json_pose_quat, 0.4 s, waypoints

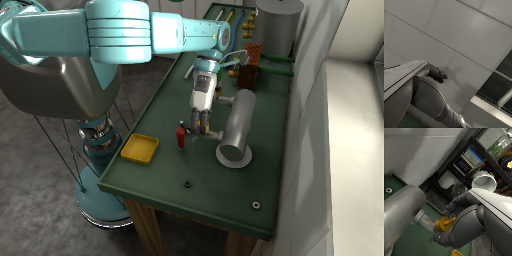R 457 -263 196, 0 0 -100, -31 -95 0, 36, tips 15 21 125, 24 72 126, 6 73 125. L 486 -3 551, 36 -86 -35, -92 -38 -1, 96, tips 15 12 123, 21 -106 124, 4 -106 125. Base. Camera 453 -746 704, -4 68 -74, 100 4 -2
{"right": {"position": [0.457, -0.263, 0.196], "rotation": [0.001, -0.988, 0.155, 0.000], "gripper": 0.036, "thumb": [0.015, 0.021, 0.125], "index": [0.024, 0.072, 0.126], "middle": [0.006, 0.073, 0.125]}, "left": {"position": [0.486, -0.003, 0.551], "rotation": [0.312, 0.681, -0.460, 0.476], "gripper": 0.096, "thumb": [0.015, 0.012, 0.123], "index": [0.021, -0.106, 0.124], "middle": [0.004, -0.106, 0.125]}, "base": [0.000, 0.000, 0.000]}

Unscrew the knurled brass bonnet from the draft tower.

{"right": {"rotation": [0.001, -0.992, 0.127, 0.000], "gripper": 0.009, "thumb": [0.016, 0.042, 0.121], "index": [0.023, 0.061, 0.124], "middle": [0.006, 0.062, 0.124]}}
